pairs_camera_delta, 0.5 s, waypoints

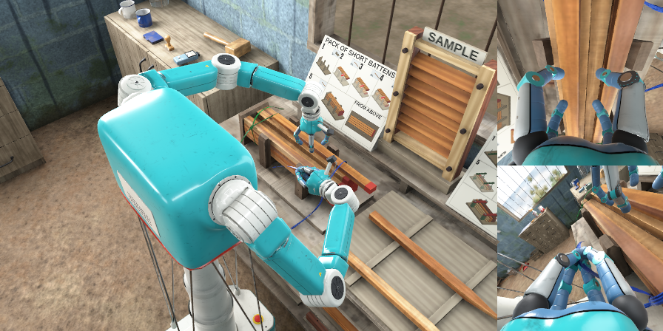R 173 19 1480, -52 -39 76, 33 73 60, 0, tips 0 -4 125, 7 0 126, 0 4 127, -7 0 127. L 225 -83 1591, 12 67 74, -12 75 -66, 63, tips 0 38 123, 38 0 123, 0 -38 123, -38 0 123. Base. Camera 2093, -6 -70 -71

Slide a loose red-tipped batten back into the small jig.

R: position x=+0 y=+0 z=+0 rotation rx=+0.1 ry=+0.0 rz=+0.0 thumb thumb_x=+0 thumb_y=+19 thumb_z=-11 index index_x=-26 index_y=+0 index_z=-18 middle middle_x=+0 middle_y=-28 middle_z=-16 ring ring_x=+27 ring_y=+0 ring_z=-18 | L: position x=+21 y=+4 z=-3 rotation rx=-0.3 ry=-0.4 rz=+0.4 grip=+1 thumb thumb_x=+0 thumb_y=+0 thumb_z=+0 index index_x=+0 index_y=+0 index_z=+0 middle middle_x=+0 middle_y=+0 middle_z=+0 ring ring_x=+0 ring_y=+0 ring_z=+0
